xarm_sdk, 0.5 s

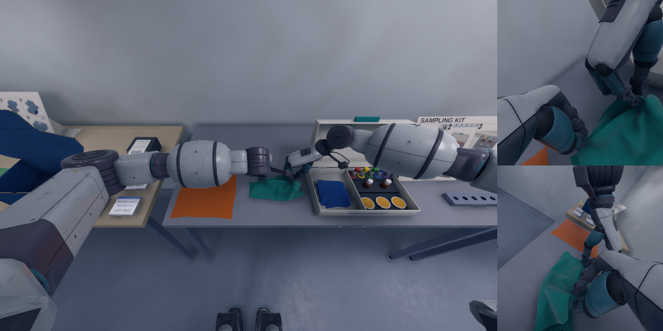R 571 -200 77, 0 2 -100, 13 99 2, 0, tips 23 51 153, 36 65 155, 6 60 154. L 583 -66 65, 0 0 -100, -99 16 0, 0, tips 18 -48 154, 29 -61 154, 6 -61 155. Base. Head 0 50. Camera 135 0 671, 64 0 -77, 0 -100 0
right.set_servo_cartesian([570.7, -200.4, 76.6, 179.1, -0.2, 172.5])
right.set_gripper_position(0)
right.move_thumb(23.3, 50.6, 153.5)
right.move_index(35.8, 65.1, 154.9)
right.move_middle(5.7, 60.4, 154.4)
left.set_servo_cartesian([583.0, -66.3, 65.2, -179.8, -0.2, -99.2])
left.set_gripper_position(0)
left.move_thumb(18.1, -47.8, 153.8)
left.move_index(29.4, -60.8, 154.2)
left.move_middle(6.1, -61.2, 154.8)
base.move(0.0, 0.0, 0.0)
head.move(0.0, 50.0)

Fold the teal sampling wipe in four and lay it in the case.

right.set_servo_cartesian([570.6, -200.0, 77.5, 179.1, -0.3, 172.5])
right.set_gripper_position(2)
right.move_thumb(24.7, 79.8, 140.8)
right.move_index(29.0, 46.5, 146.3)
right.move_middle(6.8, 51.3, 149.3)
left.set_servo_cartesian([582.0, -65.1, 68.5, -179.9, -0.2, -99.2])
left.set_gripper_position(1)
left.move_thumb(25.5, -80.1, 140.7)
left.move_index(28.6, -41.3, 145.1)
left.move_middle(6.4, -50.3, 149.4)
base.move(0.1, 0.1, 0.0)
head.move(-0.1, 50.0)
